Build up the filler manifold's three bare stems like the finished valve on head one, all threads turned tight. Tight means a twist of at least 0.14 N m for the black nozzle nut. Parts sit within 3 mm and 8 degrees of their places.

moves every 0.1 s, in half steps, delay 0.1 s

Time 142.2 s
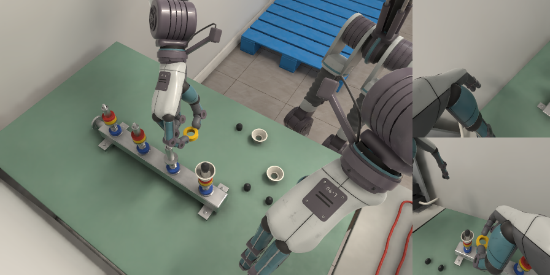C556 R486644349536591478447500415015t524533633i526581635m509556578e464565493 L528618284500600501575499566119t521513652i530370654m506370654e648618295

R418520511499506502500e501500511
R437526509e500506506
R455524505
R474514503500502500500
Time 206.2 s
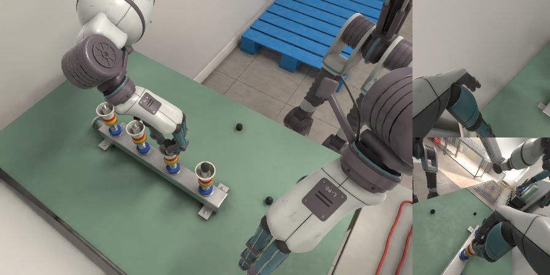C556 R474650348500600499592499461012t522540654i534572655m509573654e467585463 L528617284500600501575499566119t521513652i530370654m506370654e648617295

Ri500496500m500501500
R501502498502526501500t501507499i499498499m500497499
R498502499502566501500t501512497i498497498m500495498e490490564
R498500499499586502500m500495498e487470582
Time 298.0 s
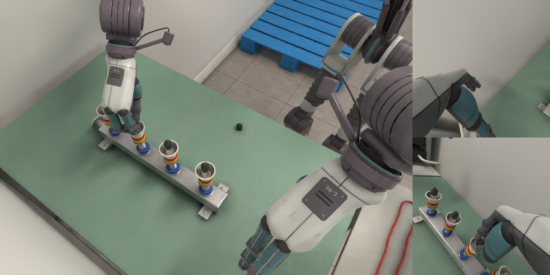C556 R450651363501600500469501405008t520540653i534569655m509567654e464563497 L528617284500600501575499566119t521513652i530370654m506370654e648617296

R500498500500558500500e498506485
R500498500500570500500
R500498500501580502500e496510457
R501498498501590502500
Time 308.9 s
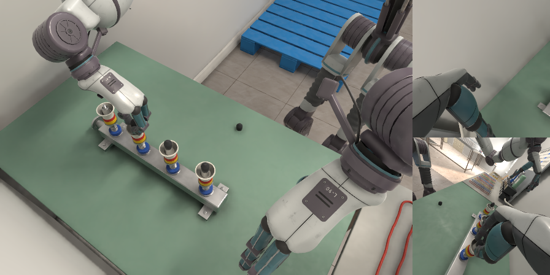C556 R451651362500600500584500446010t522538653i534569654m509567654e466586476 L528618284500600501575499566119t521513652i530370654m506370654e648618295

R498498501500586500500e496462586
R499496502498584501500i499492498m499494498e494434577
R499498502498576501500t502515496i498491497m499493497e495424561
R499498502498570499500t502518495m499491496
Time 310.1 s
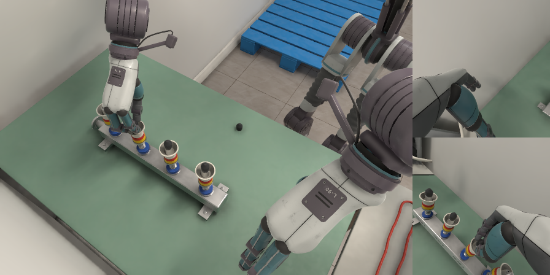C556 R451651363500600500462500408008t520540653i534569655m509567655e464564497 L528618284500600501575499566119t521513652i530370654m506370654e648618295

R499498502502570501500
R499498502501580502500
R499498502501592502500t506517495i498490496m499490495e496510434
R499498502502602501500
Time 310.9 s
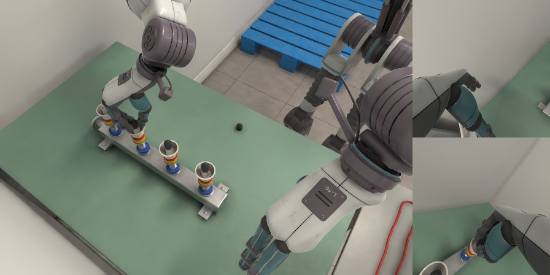C556 R450651363501600498400501510007t517540653i534567654m509567655e464570473 L528617284500600501575499566119t521513652i530370654m506370654e648617295

R502498501504582499500e514508417
R502498499504538499500t513518495
hold
hold
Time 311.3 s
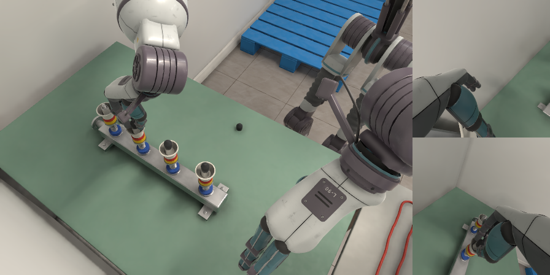C556 R450651363500600499422501562007t518540653i534568655m509567655e466572458 L528618284500600501575499566119t521513652i530370654m506370654e648617295

hold
R500500500502502501500
Rt507512497i498493498m500493497
Rt502504499i499498499m500498499
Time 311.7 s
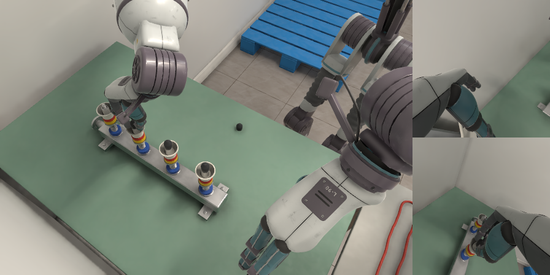C556 R451651363500600500422500563007t519540653i534568655m509567655e466572457 L528617284500600501575499566119t521513652i530370654m506370654e648618295

R499500498500500500500t500499500i500501500m499500500
R499500498500498500500m499500500
R499500498500488500500t501499500i500501500m500501500
R499500498500456500500i500501500
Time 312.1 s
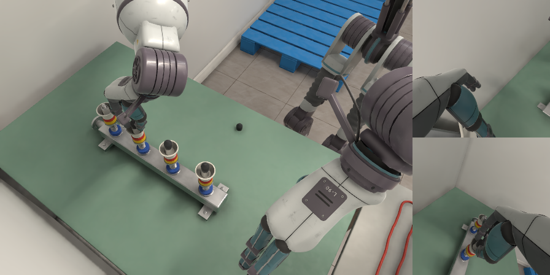C556 R450651363500600500421500561011t518538653i534570655m508568655e466572457 L528617284500600501575499566119t521513652i530370654m506370654e648618295

R499500498500424500500t501497500i500504500m500503499e488472563
R498498499500408500500t501494500i500511500m500510499
R500498500498404499500t502493500m501514499e490476591
R502502501498404499500t502497500m501511500
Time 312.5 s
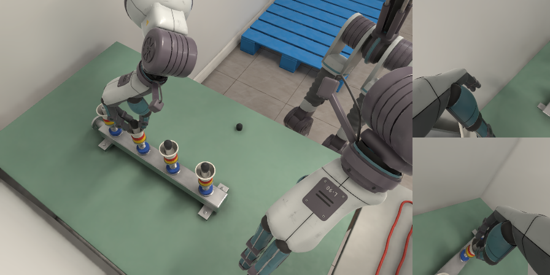C556 R450651363500600501400500510022t519534653i534577655m508575654e464568468 L528617284500600501575499566119t521513652i530370654m506370654e648617295

R502500501498406499500t501500500m500504500e497486595
R502500501499406498500t501503500m500499500
R501498502499406498500m500498500e504486580
R499500502498414499500t500503500
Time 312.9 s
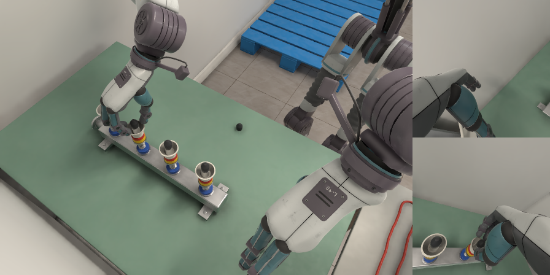C556 R451651363500600502418501443028t521533653i534581655m509582654e463565486 L528617284500600501575499566119t521513652i530370654m506370654e648617296

R499498502496420499500t500502500e504480543
R499502502499430498500e502470521
R498498499499440498500
R500500500499448498500
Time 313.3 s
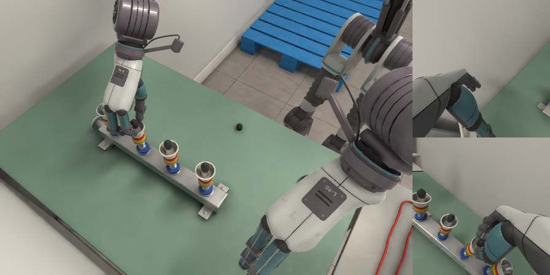C556 R451651363499600501462501408025t521535653i534581655m509581654e464560495 L528618284500600501575499566119t521513652i530370654m506370654e648617295

R498498499499452498500
R498500499499468498500
hold
R500500500
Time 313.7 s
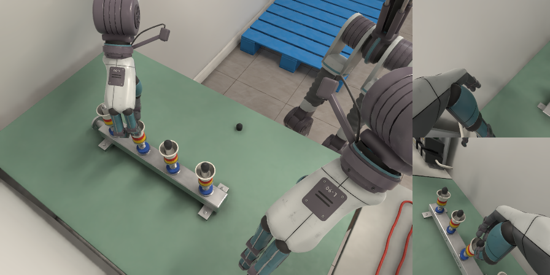C556 R451651363499600500490500401025t521535653i534581655m509581654e464559496 L528617284500600501575499566119t521513652i530370654m506370654e648618295

hold
Ri499497500m500499500
Rt500504500i499494500m500495500
Ri500494500
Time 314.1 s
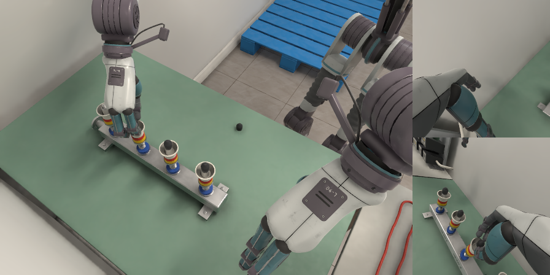C556 R451651363500600500489500401024t521535653i534580655m509580654e464560496 L528617284500600501575499566119t521513652i530370654m506370654e648618295

R501500498t500504500i500494500m500495500
Rt500499500i500494500m500495500
Ri500494500m500495500
Ri500493500m500495500
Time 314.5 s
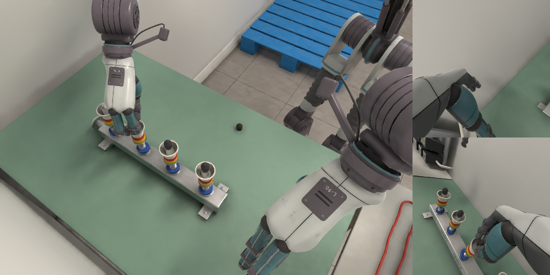C556 R451651363500600500489500401016t521538653i534573655m509575654e464560496 L528617284500600501575499566119t521513652i530370654m506370654e648618295

Ri500493499m500495500
Rt500504499i500497499m500499499
Rt501515496i498494497m499495497
R499500502t502524493i497491496m499491495
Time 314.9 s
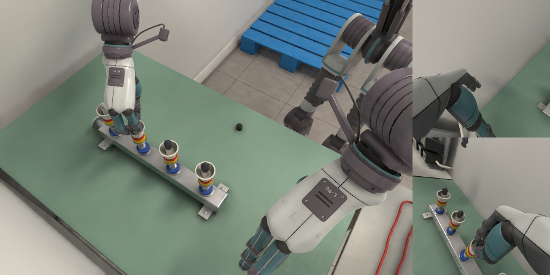C556 R451651362500600500489500401012t521536653i534567655m509570655e464560495 L528618284500600501575499566119t521513652i530370654m506370654e648618295

Rt503527491i497488495m499489495
Rt503523492
R498500499500510500500t503525491i497486494m499488494
R498500499500530500500e500516506
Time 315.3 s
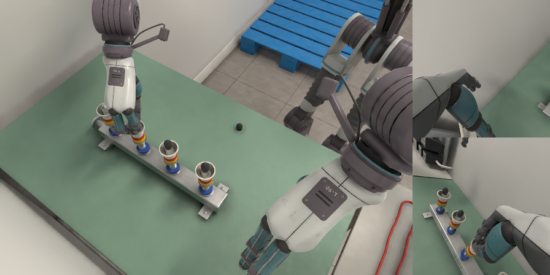C556 R451651363500600500489500401008t522540653i534567655m509570654e464560496 L528617284500600501575499566119t521513652i530370654m506370654e648618295

R498500499500546500500i497487495e501538511
R498500499500556500500
R496498499500564500500t504523493i497489496m500489495
R496498499499566502500t505517495i498493497m500491496
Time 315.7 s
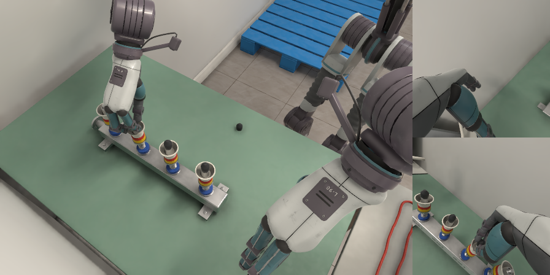C556 R451651363500600500455501411007t518541652i534565654m508570654e464565497 L528617284500600501575499566119t521513652i530370654m506370654e648617295

R496498499499566502500t507518495i498493497m500490496
R496500501500566500500t509521493i498492496m499488494
R496498501500566500500t511524492m499486493e496506449
R498500501502568501500t512525492i498491497m498485493
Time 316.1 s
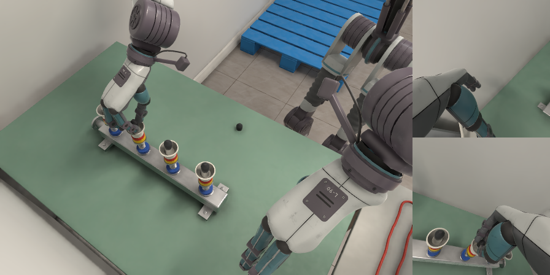C556 R451651362501600500422500437007t515540652i533564654m509571655e464569492 L528617284500600501575499566119t521513652i530370654m506370654e648617295

R498500501502568501500t513525491i497491496
R498500501502566501500e500506435
R497500503502562501500
R497500503502542501500i498494497m500484492
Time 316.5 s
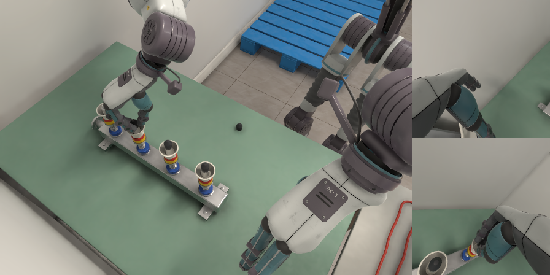C556 R451651362501600499402500482005t516541652i533562653m508571655e463570480 L528617284500600501575499566119t521513652i530370654m506370654e648618295

hold
R498500508502504499500t502522493i499497499m499482491
hold
Rt500517495i500498499m498485493
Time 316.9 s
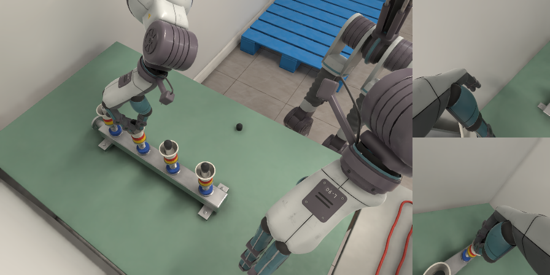C556 R451651362500600500400500500002t525543652i532560652m509572655e464572474 L528618283500600501575499566119t521513652i530370654m506370654e648618295

Rt500506498i500499500m500494498
Rt500500499i500500499m501500500
R499500510500498500500t500499500i500501500m501501500
R500500508500494500500t500500499
R498500508502464499500t500500499i500501500m500500499e498488537
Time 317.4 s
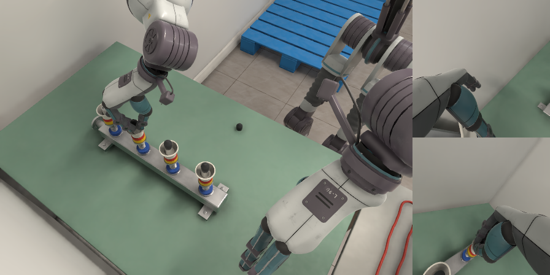C556 R451651362500600500400500500006t525541652i533561652m509574656e464571474 L528618283500600501575499566119t521513652i530370654m506370654e648618295

R498500508502430499500t500498499i500503499m500502499e499482568
R498500508501414498500t499493500i501509500m500508499e501484584
R498500508499410498500t496491501i500519502e503486582
R500504506499408498500t495491501i499518501m500504500e504488572
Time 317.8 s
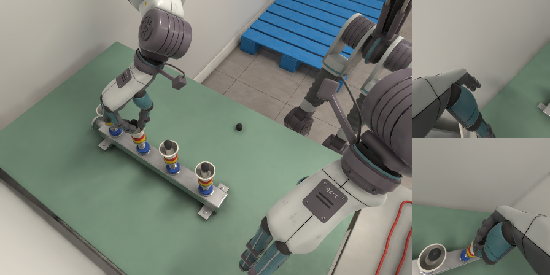C556 R451651362500600501409500459013t526538652i533565652m509577654e464569485 L528617283500600501575499566119t521513652i530370654m506370654e648617295

R502502501499410498500t497496501i499514501e503476553
R501500498498422499500t499501501i500503501
R501498498498434499500t500504500i501498501e502478521
R502500501499440498500t500504500
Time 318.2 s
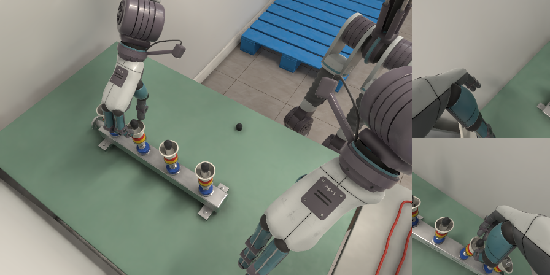C556 R451651363499600502450501413031t522531653i533584654m509581654e464565496 L528618284500600501575499566119t521513652i530370654m506370654e648618296

R500498500497456497500
hold
hold
hold
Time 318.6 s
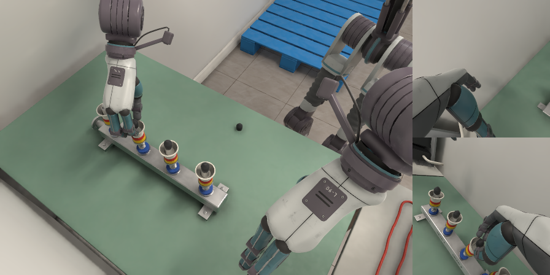C556 R451651363499600501478500403026t522534653i534581654m509581654e464563497 L528617284500600501575499566119t521513652i530370654m506370654e648618295

R502498499
hold
hold
R500498500
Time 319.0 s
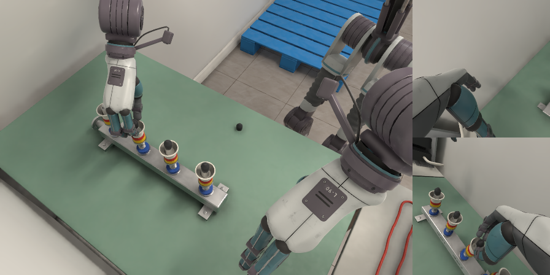C556 R451651363500600500478500402026t522535653i534581654m509581654e464563497 L528617284500600501575499566119t521513652i530370654m506370654e648617295

hold
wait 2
Ri500499500m500498500
R500502500t499504500i500496500m500495500
hold
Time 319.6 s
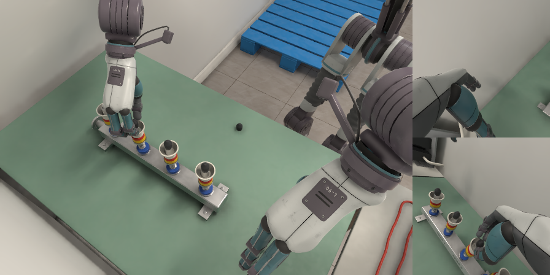C556 R451651363500600500478500402025t522535653i534580654m509580654e464563497 L528617284500600501575499566119t521513652i530370654m506370654e648617295

R500502500t500504500i500496500m500495500
Rt500499500i500496500m500495500
Ri500496500m500495500
Ri500496500m500495500
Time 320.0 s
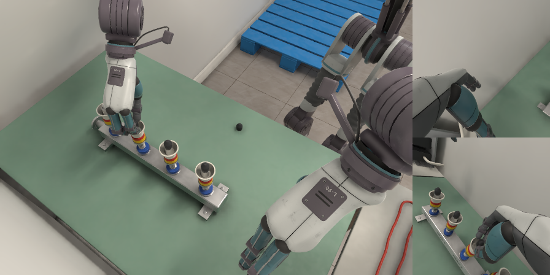C556 R451651363500600500478500402017t521537653i534575654m509573654e464563497 L528617284500600501575499566119t521513652i530370654m506370654e648617295

Ri500496500m500495500
Ri500496500m500495500
Ri500496500m500500499
R500500500500502500500i500495500m500501499
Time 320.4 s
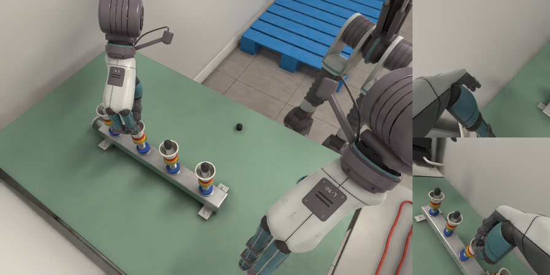C556 R451651362500600500478500402013t521536653i534570655m509569655e464563497 L528617284500600501575499566119t521513652i530370654m506370654e648617295

R502502501502522501500t501506499i499498499m499496498e500518500
R502502501502546501500t501514497i499495498m499492498e502544507
R499502502500560500500t502518496i498494497m499490497
R498500501498566501500t502518495i498492497m499489495
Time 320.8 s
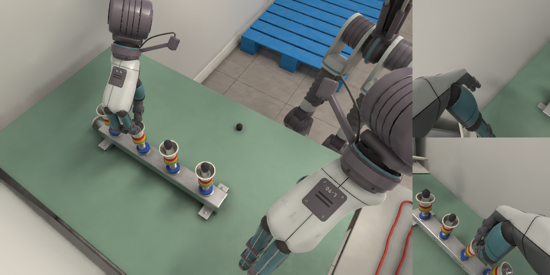C556 R451651362500600501457501410010t521539653i534568654m509569655e464567497 L528617284500600501575499566119t521513652i530370654m506370654e648617296

R498500499499568502500t503520493i498491496m499487493
R498500499499568502500t505522492i498490495m499486493
R498500499500568500500t507524492i498490496
R500498500502568501500m498485493e496508443
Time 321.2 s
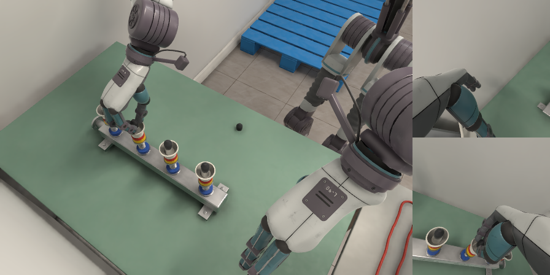C556 R451651362501600500419500441007t517540652i533566653m509569655e464572493 L528617284500600501575499566119t521513652i530370654m506370654e648617296

R500498500502568501500t510524492i498493497m498484492
R499500502502568501500
R498498501502550501500e502506451
hold
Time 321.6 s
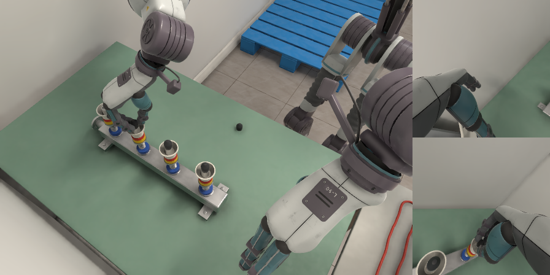C556 R451651363501600500401501485006t515541652i534566653m508569655e464575482 L528617284500600501575499566119t521513652i530370654m506370654e648618295

Rt512523493i498491497
hold
Rt512520494i498492497m499486492
Rt505510498i498497499m500494497
Rt499500500i499500500m500501501
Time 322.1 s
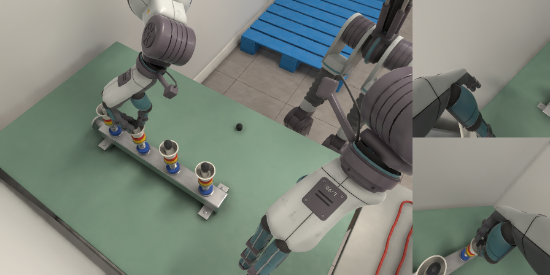C556 R451651363500600500401500490006t516541652i534566654m508568655e464575479 L528617284500600501575499566119t521513652i530370654m506370654e648617296

Ri500501500m501502501
Rt501500500m500501500
Rt501500499i500501499m500501499
Rt501499499i500502499m500502499
Rt502495500i500508500m500507500
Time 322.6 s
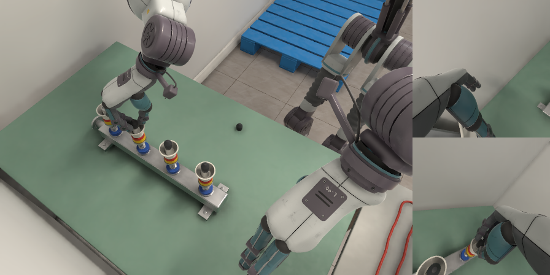C556 R450651363500600500401500490011t514538652i534568653m508571655e464575479 L528617284500600501575499566119t521513652i530370654m506370654e648617296

Rt505491501i501513501m500513500
Rt506491501i500514501m501512500
Rt505496501i499508501m501507500
Rt502501501m501502500
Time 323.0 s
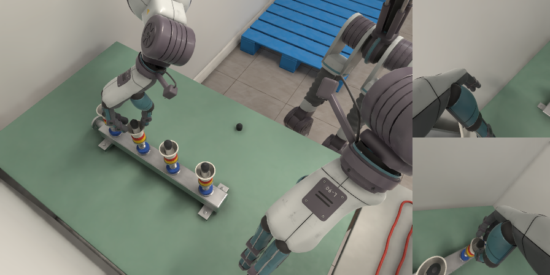C556 R450651363500600500401500490030t519531653i535580654m508582655e464575478 L528617284500600501575499566119t521513652i530370654m506370654e648617296

hold
Rt501502500
hold
R502488501
R506470502
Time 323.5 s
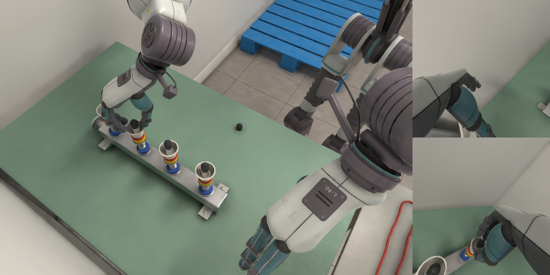C556 R450651363500600500401501490032t521532653i533583655m509584655e464575478 L528617284500600501575499566119t521513652i530370654m506370654e648617296

R517458507500498500500
R532460513500494500500
R548474522500486500500e498482529
R559492528500478500500e499488537
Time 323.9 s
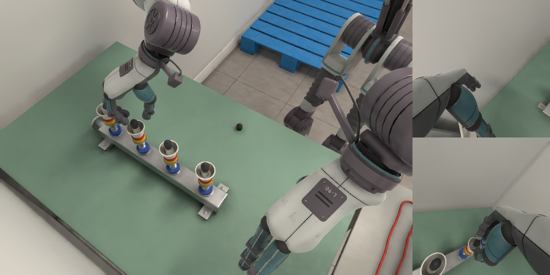C556 R454644364500600500401500488031t521532653i533583655m509584655e464572481 L528617284500600501575499566119t521513652i530370654m506370654e648617296

R570512533500472500500e501500546
R575528535501466498500e503510547
R577538535501462498500e505516547
R572542532501462498500e505516545
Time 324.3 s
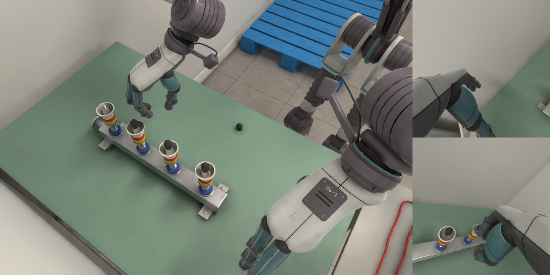C556 R469645371500600500405500468031t521532653i533583655m509584655e464572490 L528617284500600501575499566119t521513652i530370654m506370654e648617296

R568542530500462500500e506514543
R566546530501462498500e507518540
R564546529501462498500e507518540
R562546529501462498500e508516536
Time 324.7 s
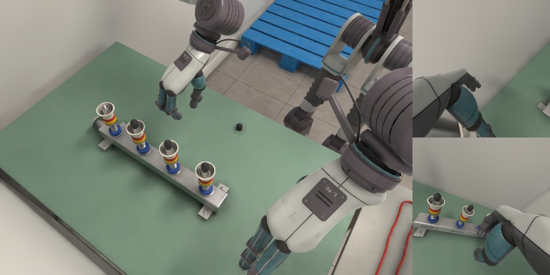C556 R484654378499600501418500442031t521532653i533583655m509584655e465575499 L528618284500600501575499566119t521513652i530370654m506370654e648618296

R562548529500464500500e507516533
R564550529498464499500e507518531
R566554530501462498500
R566556530501462498500
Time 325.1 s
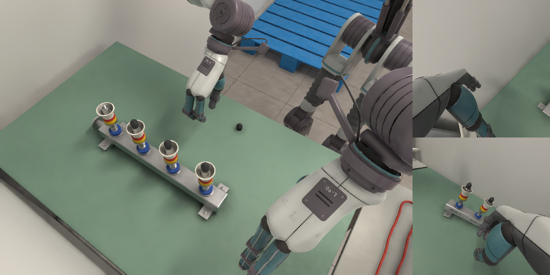C556 R496663383499600501435500424031t521532653i533583655m509584655e466579506 L528617284500600501575499566119t521513652i530370654m506370654e648618295

R566560530501464498500
R564568531501466498500e510526515
R550562523499474498500e508524509
R530548513498486499500e506522502
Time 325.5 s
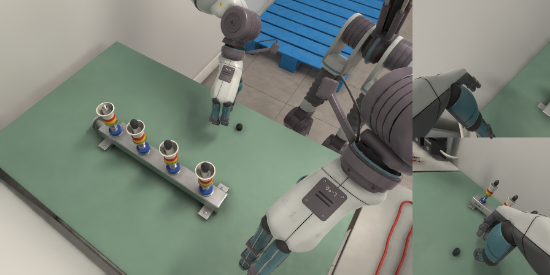C556 R512678391499600501461501408031t521532653i533583655m509584655e468585510 L528618284500600501575499566119t521513652i530370654m506370654e648618295

R515532506
R504510501
R500502500501500498500
hold
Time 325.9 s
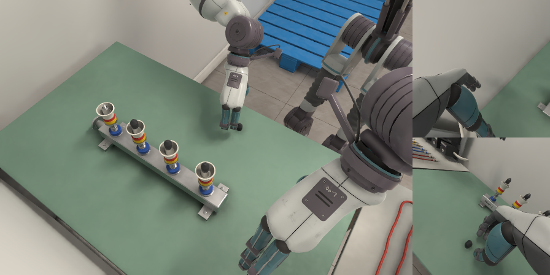C556 R517684392499600500467500406031t521532653i533583655m509584655e469588510 L528617284500600501575499566119t521513652i530370654m506370654e648617295

hold
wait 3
R498500501
hold
R498502499
